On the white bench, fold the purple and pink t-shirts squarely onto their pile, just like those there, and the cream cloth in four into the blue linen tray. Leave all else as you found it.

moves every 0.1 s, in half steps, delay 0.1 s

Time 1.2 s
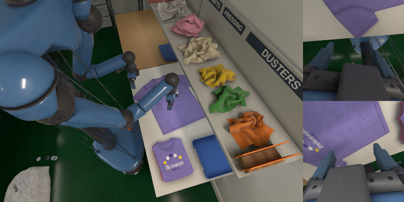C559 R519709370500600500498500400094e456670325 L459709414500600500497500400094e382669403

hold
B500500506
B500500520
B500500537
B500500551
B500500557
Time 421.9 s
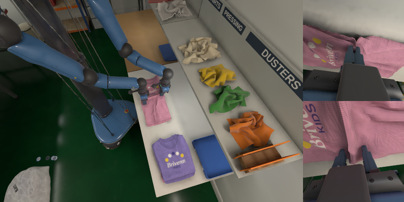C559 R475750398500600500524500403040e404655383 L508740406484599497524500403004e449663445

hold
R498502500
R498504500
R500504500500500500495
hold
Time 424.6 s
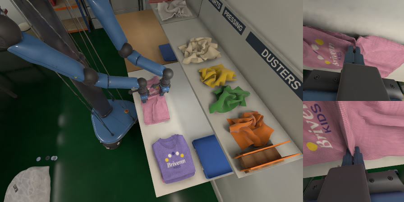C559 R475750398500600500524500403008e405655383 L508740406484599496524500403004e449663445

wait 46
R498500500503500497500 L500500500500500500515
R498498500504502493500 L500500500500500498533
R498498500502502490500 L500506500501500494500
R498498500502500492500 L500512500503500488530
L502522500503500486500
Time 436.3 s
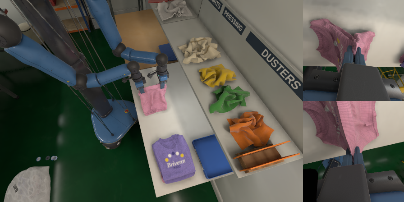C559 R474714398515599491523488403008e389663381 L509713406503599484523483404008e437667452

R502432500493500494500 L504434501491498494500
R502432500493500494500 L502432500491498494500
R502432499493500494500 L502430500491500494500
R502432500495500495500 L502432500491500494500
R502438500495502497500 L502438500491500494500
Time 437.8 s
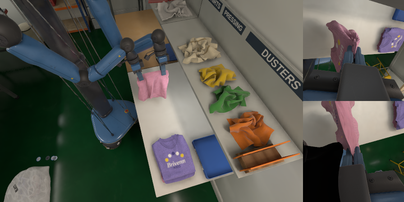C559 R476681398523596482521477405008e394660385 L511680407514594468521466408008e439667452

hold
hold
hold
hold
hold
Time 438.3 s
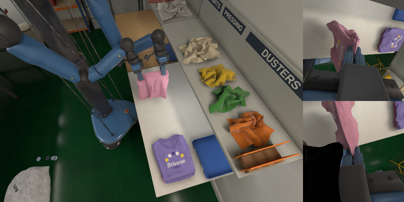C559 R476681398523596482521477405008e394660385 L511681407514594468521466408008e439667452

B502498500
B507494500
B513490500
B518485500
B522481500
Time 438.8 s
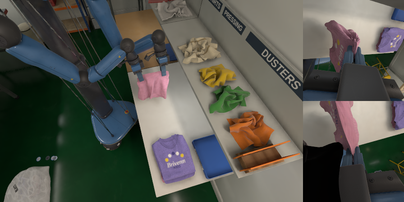C559 R476680395523595481521476405008e395660382 L511680404514594468521466408008e440667449

B527477500
B531474500
B533472500
B534471500
B535470500
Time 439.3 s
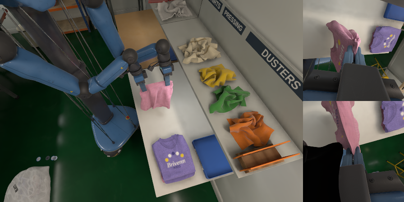C559 R481681374523596482521477405008e400660362 L516680383514594468521466408008e445667429

B535470500
B534471500
B533473500
B530475500
B526478500
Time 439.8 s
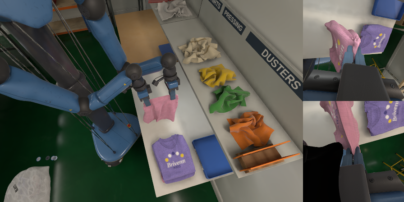C559 R487681350523596482521477405008e406660338 L522681359514594469521466408008e451667404

B521482500
B517486500
B512490500
B506494500
hold
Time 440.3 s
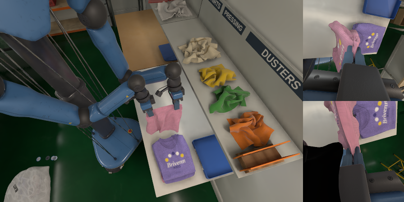C559 R491681335523596482521477405008e409660323 L526681344514594469521466408008e454667390

hold
hold
hold
hold
hold
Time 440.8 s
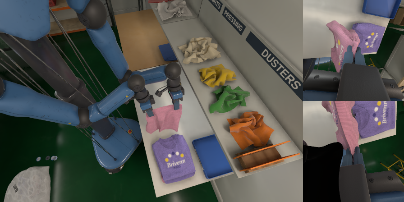C559 R490681336523595482521477405008e409660323 L525680345514594468521466408008e454667390

hold
hold
hold
hold
hold
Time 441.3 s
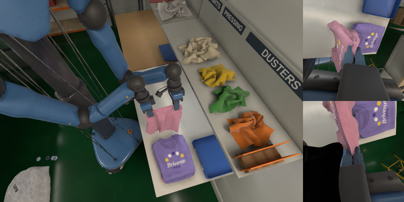C559 R490681335523596482521477405008e409660323 L525680344514594468521466408008e454667390

hold
hold
hold
hold
hold
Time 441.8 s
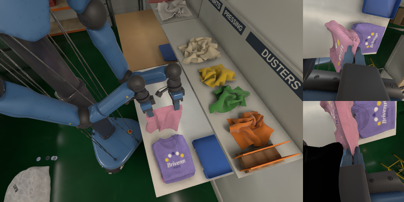C559 R491681335523596482521477405008e409660323 L526681344514594468521466408008e454667390

hold
hold
R499508506 L499508506501500502500
R497518512501498502500 L499518512
R499528514503498505500 L499530514503498505500
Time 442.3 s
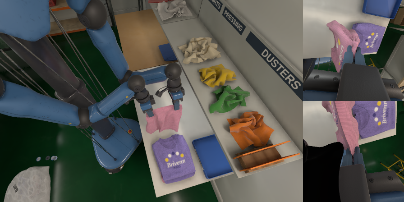C559 R490681336523596482521477405008e409660323 L525681345513594469521467408008e454667390

R501534513502498507500 L501538513506496508500
R503540503 L503540505507496506500
R508540492501498504500 L508540494505498505500
R509532482503498505500 L508532483505500505500
R511518474 L508518475505500503500
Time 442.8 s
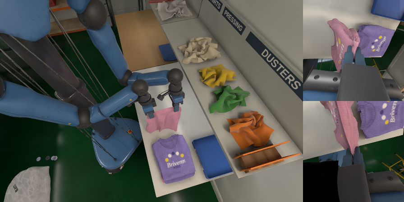C559 R491691337518597484524480405008e409660323 L526691346509596474525472407008e454667390

R510508467503500503500 L510508467504500501500
R510502461 L511502464503500503500
R512500460504498501500 L512500460503500503500
R513502458 L513500458503500503500
R511500457501500502500 L513500458504500501500
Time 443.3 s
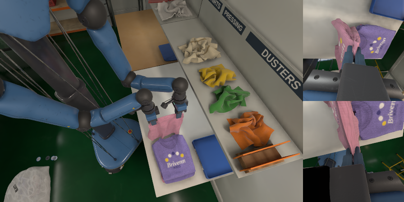C559 R494694328516598487525484405008e410660319 L529694337506597478525478406008e460665385

R510500459501500502500 L512498460504500501500
R510500461503500503500 L510500459506500501500
R510500461 L510500461506500501500
R510500459501500502500 L510500461504500501500
R512502462501500502500 L512500462504500501500
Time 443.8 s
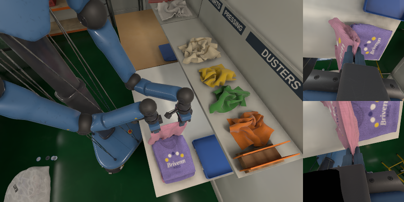C559 R497695316514598490525486404008e413659315 L532695326504599483526483405008e466661377

R512504462503500503500 L512504462504500501500
R510508461 L511506464504500501500
R509510465501500502500 L509510465504500501500
R507510471503500503500 L507510471504500501500
R506508477 L506508477504500501500
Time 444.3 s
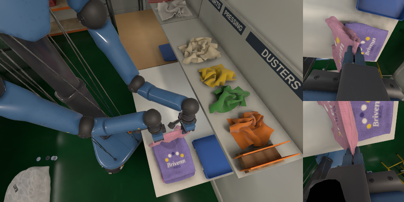C559 R500696307512599492526489404008e416658310 L535696316503599487526487404008e472657370

R504506484 L504506484
R502502492 L501502494
L500498498
hold
L498500500502500500500
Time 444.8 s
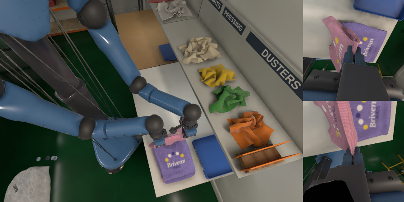C559 R501698302510599493526491404008e417657309 L536698311502599489526489404008e474655367

hold
L500498500
hold
hold
hold
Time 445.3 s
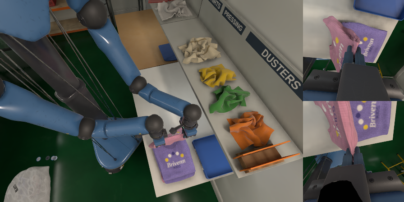C559 R501698302511599493526491404008e417657309 L536698311502599490526490404008e474655367

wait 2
R501504494502500500500 L502504492
R504510484 L504510484
R506514475 L506514477
R510518469 L509520471502500500500
R510522467502500500500 L510522467
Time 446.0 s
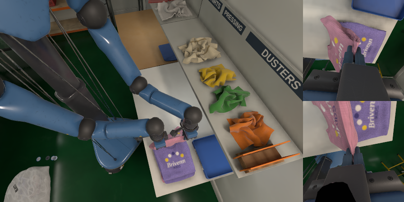C559 R502700299510599494526492404008e417657307 L537700308502600490526490404008e475653365

R510522469 L510522469
R510522469 L510522469
R507524471 L507522471502500499500
R507526473 L507524473
R509526473 L509526473
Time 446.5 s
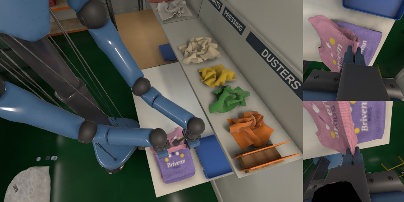C559 R504706291510599495526493404008e420655304 L539706300502600491526491404008e479648358

R509526473 L509528473
R506526475 L506526475499500498500
R506526477 L506524477
R505524479 L507524481
R504518484 L506518485
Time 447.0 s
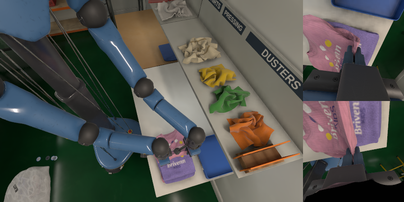C559 R507715283510599495526493404008e422653301 L542715292503600492526491404008e483641352

R502512490 L503512488
R501506496 L501506494
hold
hold
hold
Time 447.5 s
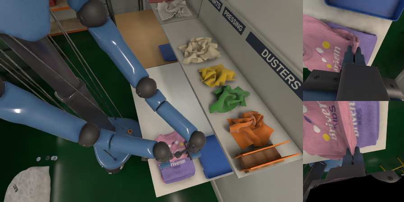C559 R507718280510599495526493404008e423652300 L543718290503600492526491404008e486636348

hold
hold
hold
R500500502 L498498501
R499500504 L497498503 B501499500
R497500505 L499500506 B502498500
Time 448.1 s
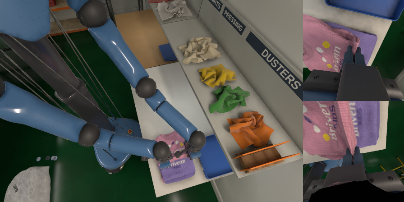C559 R507718280510599495526493404008e423652300 L542718290503600492526491404008e486636349

R497498505 L498500508 B503498500
R498500508 L498500508 B503497500
R498500510 L498500510 B504496500
R497500514 L497500514 B505496500
R496498516 L496500516 B506496500
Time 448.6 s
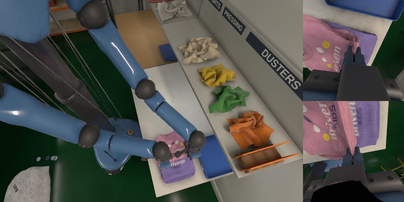C559 R507718280510599495526493404008e423653299 L542718290503600492526491404008e485639349

R496498516 L496498516 B506495500
R496500516 L496500517 B507494500
R495500519 L493500519 B507493500
R493500521 L493500519 B508493500
R493500521 L493498521 B509493500
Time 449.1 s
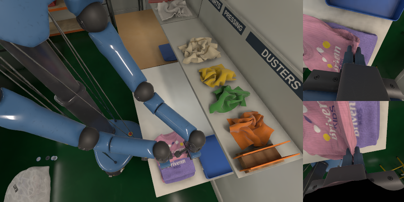C559 R507718281510599495526493404008e422654296 L542718290503600491526491404008e483645349

R495498521 L492500523 B509492500
R494500525 L496500526 B509492500
R491500527 L493500527 B510492500
R491498527 L493500527 B511491500
R493500527 L493500527 B511490500
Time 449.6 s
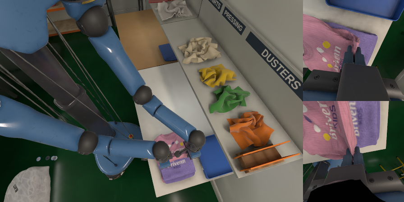C559 R507718281510599495525492404008e422656292 L542718290503600491526491404008e481650348

R493500527 L491500527 B511490500
R493500529 L491498529 B512490500
R490500531 L490500531 B512490500
R490500531 L492500531 B512490500
R492498531 L492500531 B512489500
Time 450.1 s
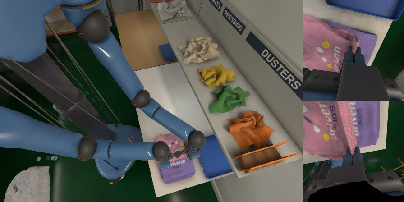C559 R507718280510599495525493404008e421658287 L542718290503600492526491404008e478655346

R492498531 L492500533 B513489500
R490500531 L492500533 B513489500
R490500533 L490500531 B513489500
R492500533 L490500531 B512489500
R492500533 L492498533 B512489500
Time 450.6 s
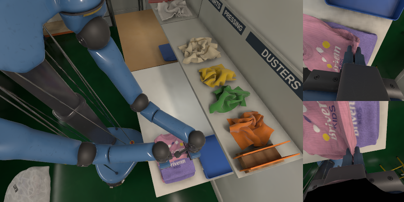C559 R507718280510599495526493404008e421659281 L542718290503600492526491404008e476659343

R492498533 L491500535 B513489500
R490498533 L492500533 B513490500
R492500531 L492500531 B513490500
R492500531 L492500531 B512489500
R490500531 L490500531 B512489500
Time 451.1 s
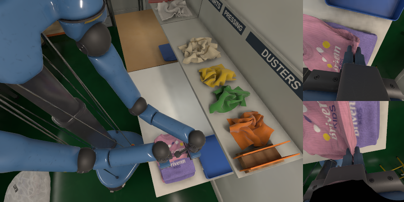C559 R507718281510599495525492404008e422660275 L542718290503600491526491404008e474662339

R490500531 L491498529 B512490500
R491498529 L491498529 B512490500
R493500529 L493500529 B511490500
R493500527 L493500529 B511491500
R493500527 L493500527 B511491500
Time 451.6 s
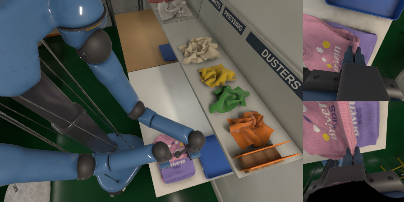C559 R507718280510599495525493404008e422660269 L542718290503600492526491404008e471664335

R493498527 L494500525 B510491500
R492498523 L492500525 B509492501
R492498523 L492498523 B509493500
R494500523 L494498523 B509493500
R495500519 L495500519 B508493500
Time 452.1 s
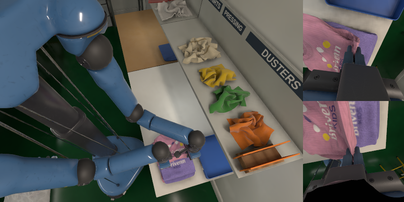C559 R507718280510599495525493404008e423660264 L542718290503600492526491404008e469666332

R496500517 L496500517 B507493500
R496500517 L496500517502500499500 B507494500
R496498516 L494500515 B506495500
R497498514 L495500513 B505496500
R495498513 L497498514 B505496500
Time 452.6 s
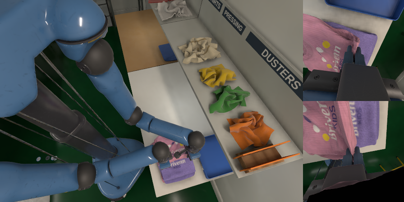C559 R507718280510599495526493404008e424660261 L542718290504600492526492404008e468667329

R495500511 L497498512 B504496500
R498500508 L498500508 B503497500
R499500506 L497500505 B503498500
L499498506
R499500504 L499500504 B501499500
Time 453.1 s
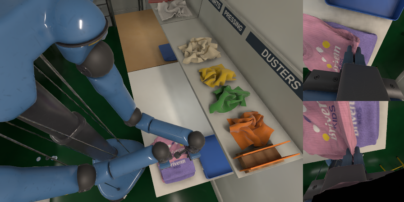C559 R507718280510599495526493404008e425660259 L542718290504600492526492404008e467667327

hold
hold
hold
hold
R501504496504500501500 L501504494504500501500
R502508490508502502500 L503508488508502502500
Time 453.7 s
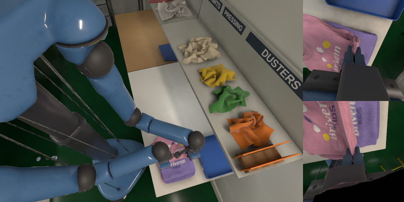C559 R507718280510599495526493404008e425660259 L542718290504600492526492404008e467667327

R506514485510502502500 L506512485511502505500
R507518481514502503500 L507516479513502505500
R506518483516502504500 L508518477515502506500
R506518483516502504500 L507518479515504506500
R504518483516502504500 L507518479515504506500
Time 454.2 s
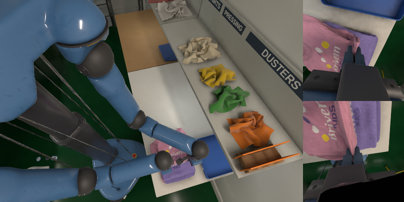C559 R508722277507600506524504403008e426660256 L543722285500600503524503403008e473665322

R504518483516502504500 L507518479517502504500
R506518485517502504500 L507518479517502506500
R506518485519502507500 L505520481519504507500
R506520485520502509500 L507520481521504507500
R504520484520504509500 L507518481520504509500
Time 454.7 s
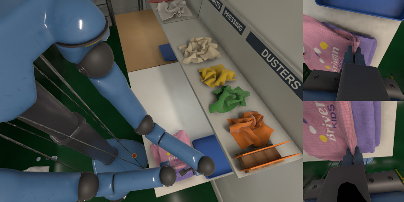C559 R510727272503598522522521405007e429658251 L545728280494598520520521404008e483660312

R503516486519504507500 L505514481518504509500
R503512488517502506500 L504512483517504506500
R502508490515502506500 L503508488514502503500
R501506494512502503500 L500504492510502502500
R500502498 L501502496506502501500
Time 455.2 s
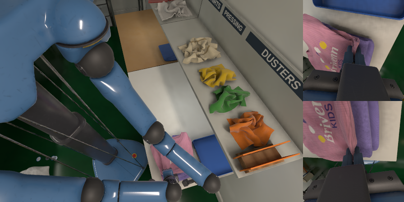C559 R511732268497592539517538409007e436655247 L547732275489592537516538409008e494650300

hold
hold
hold
hold
hold
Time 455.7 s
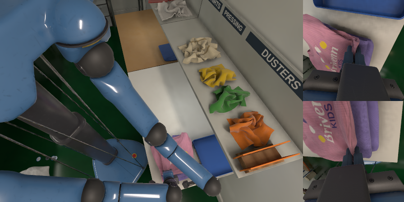C559 R511732268497591541516541410007e436655246 L547732274489591539515541410008e496648298

hold
R500500500500500500515 L498500500500500500514
hold
hold
hold
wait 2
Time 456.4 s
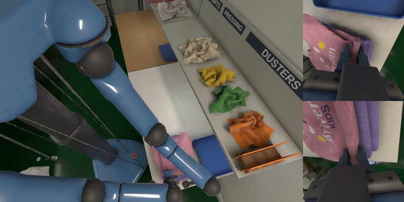C559 R511732268497591541516541410022e436654246 L546732274489591539515541410022e495649298

L500498500
hold
hold
L500500500
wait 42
R499492496 L501492496
R500482492 L502482492
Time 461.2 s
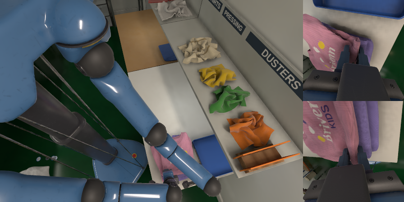C559 R511732268497591541516541410022e436654246 L547732274489591539515541410022e496648298

R501474488 L503472488
R501466486 L503466486
R501464486 L504464484
R500466485 L503464486
R500468485 L503468486
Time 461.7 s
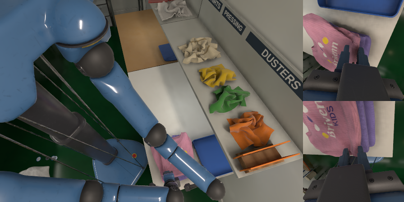C559 R511725265497591541516540410022e434656245 L547725271489591539515540410022e495648297

R501470488 L505472489
R502476490 L504476491
R501484494 L501482494
R501492496
L500498500
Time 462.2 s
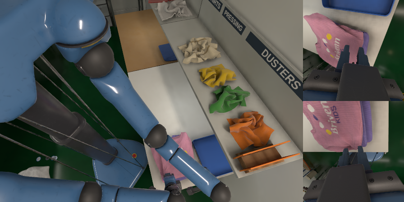C559 R511718262497591541516540410022e434656244 L548718268489591539515541410022e495647296

hold
hold
hold
L503500513498500493503
L509500529493500486508
L515502549491500479500
